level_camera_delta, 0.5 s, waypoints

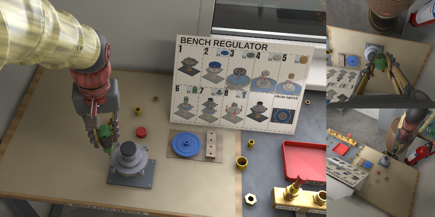R -137 690 453, -1 100 0, -100 -1 -10, 30. Camera 950, 0 79 61, 100 -1 0

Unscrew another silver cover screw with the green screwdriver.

R500502500501359499491
